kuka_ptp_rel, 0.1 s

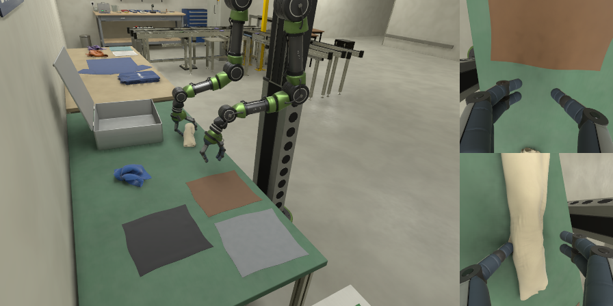R joints 6 -5 82 -3 -66 -167, 364 -241 36, -46 15 -88, -83 27 48, 73, tips 0 -45 144, 12 45 147, -12 45 147. L joints -11 -18 100 -11 -43 -163, 397 172 82, 0 0 -100, 100 0 0, 46, tips 0 32 145, 12 -31 147, -12 -31 146. Torso joints 816. Base. Camera 907 1238 817, -42 -75 -51, -88 47 4

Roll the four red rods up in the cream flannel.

R: PTP_REL {A1 -0.10, A2 -0.75, A3 0.92, A4 -0.30, A5 0.84, A6 0.26}
R: GRIP(96.8)
R: SET_thumb({thumb_x 0.0, thumb_y -1.6, thumb_z -0.1})
L: GRIP(46.1)
